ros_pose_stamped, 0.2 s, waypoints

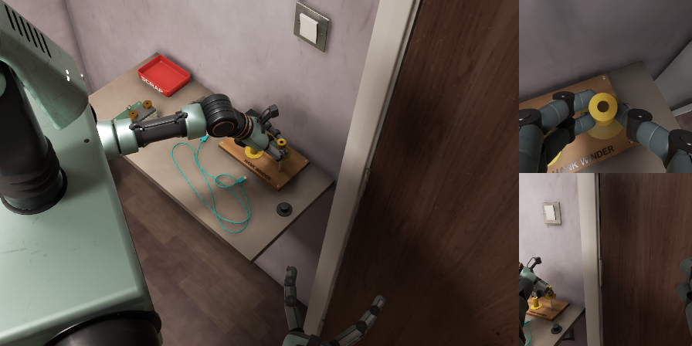R 411 -95 335, 70 71 7, 71 -70 4, 126, tips 0 -75 146, 12 74 147, -12 74 147. L 529 369 114, 65 1 -76, 2 -100 0, 14, tips 0 15 145, 12 -16 146, -12 -16 146. Base. Camera 134 -403 1195, 24 54 -81, 93 -38 2
right_pose: {position: {x: 0.4111, y: -0.0947, z: 0.3346}, orientation: {x: -0.624, y: -0.276, z: -0.679, w: 0.270}}
right_gripper: {position: 0.1261}
right_thumb: {thumb_x: 0.0000, thumb_y: -0.0749, thumb_z: 0.1456}
right_index: {index_x: 0.0115, index_y: 0.0736, index_z: 0.1467}
right_middle: {middle_x: -0.0115, middle_y: 0.0736, middle_z: 0.1467}
left_pose: {position: {x: 0.5293, y: 0.3692, z: 0.1139}, orientation: {x: -0.937, y: -0.011, z: -0.349, w: 0.004}}
left_gripper: {position: 0.0135}
left_thumb: {thumb_x: 0.0000, thumb_y: 0.0149, thumb_z: 0.1447}
left_index: {index_x: 0.0115, index_y: -0.0156, index_z: 0.1459}
left_middle: {middle_x: -0.0115, middle_y: -0.0158, middle_z: 0.1462}
base: {forward: 0.0000, left: 0.0000, turn_left: 0.000}

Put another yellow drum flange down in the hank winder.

right_pose: {position: {x: 0.4102, y: -0.0946, z: 0.3349}, orientation: {x: -0.624, y: -0.277, z: -0.679, w: 0.270}}
left_pose: {position: {x: 0.5283, y: 0.3691, z: 0.1142}, orientation: {x: -0.937, y: -0.011, z: -0.350, w: 0.004}}
left_gripper: {position: 0.0000}
left_thumb: {thumb_x: 0.0000, thumb_y: 0.0010, thumb_z: 0.1386}
left_index: {index_x: 0.0115, index_y: -0.0045, index_z: 0.1418}
left_middle: {middle_x: -0.0115, middle_y: -0.0045, middle_z: 0.1416}
base: {forward: 0.0000, left: -0.0001, turn_left: 0.000}
